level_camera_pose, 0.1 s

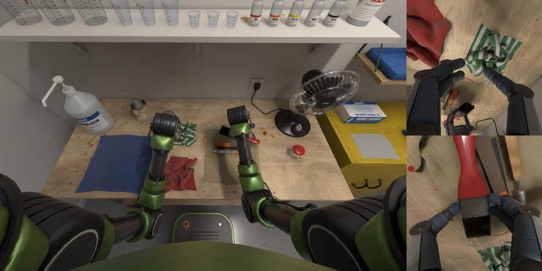R 168 712 460, 0 100 0, -41 0 -91, 45, tips 0 -31 145, 12 31 147, -12 31 146. L -135 635 407, 5 99 15, -26 -13 96, 31, tips 0 24 145, 12 -23 146, -12 -23 146. Base. Head 0 58. Camera 1677, 0 85 53, 100 0 0
R542678365500600500459500409045t500500500i500500500m500500500 L466659352505599515474487596031t500500500i500500500m500500500 B500500500 E500500

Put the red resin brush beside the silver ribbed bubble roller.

R537678359500600500473500404030t500519495i500484496m500484497 L465659351505599515474487596031t500501500
